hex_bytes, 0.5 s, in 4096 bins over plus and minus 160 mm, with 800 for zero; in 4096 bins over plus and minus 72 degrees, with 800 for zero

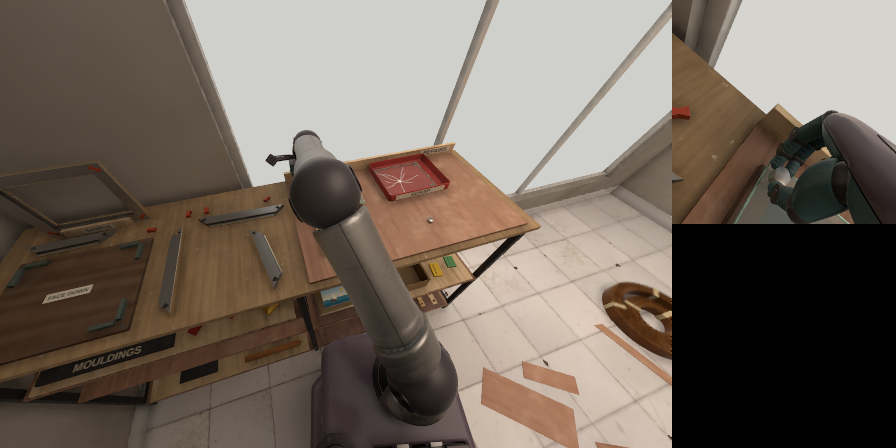R -137 542 652, 0 100 -2, -40 2 92, 11, tips 15 35 123, 23 60 124, 5 61 124, -10 42 56, -22 41 51. Base. Camera 610, 0 77 64, 100 0 0

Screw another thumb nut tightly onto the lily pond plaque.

80E8107EA7FF802DEBFFF8008008008057EF7F98097F27FA800800800800800800800800800
